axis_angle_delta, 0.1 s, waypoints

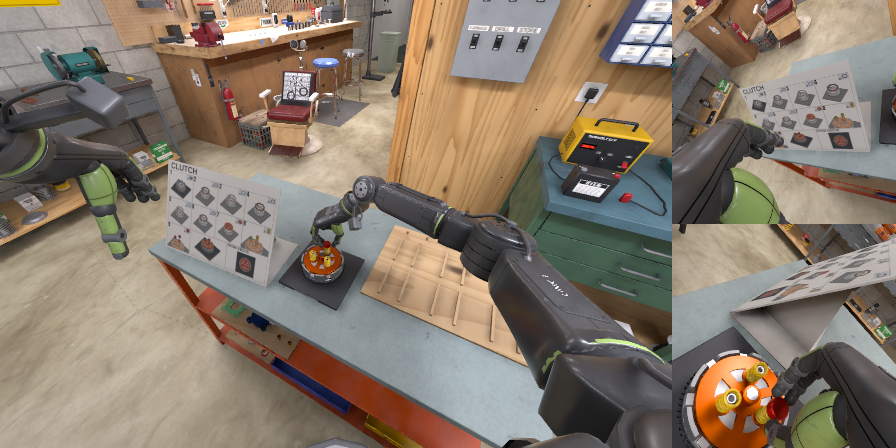R 611 -110 113, 1 0 -100, 42 91 0, 22, tips 16 30 124, 23 66 125, 5 66 125, -10 42 58, -22 41 53. L 424 193 426, 0 0 -100, -100 0 0, 96, tips 15 12 123, 21 -106 124, 4 -106 125, -13 -107 122, -28 -104 102. Base. Camera 105 -18 657, 72 -17 -67, -22 -97 0

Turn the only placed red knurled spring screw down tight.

right position: 0.0 0.0 0.0; rotation: -0.01 0.01 1.00 22.0; gripper: 2.2; thumb: 0.0 -0.1 0.1; index: 0.1 0.0 0.0; middle: 0.0 -0.1 0.0; ring: 0.0 0.0 0.3; little: 0.1 0.0 0.2
left position: 0.0 0.1 0.0; rotation: 0.84 -0.54 0.01 0.4
base: 0.0 0.0 0.0
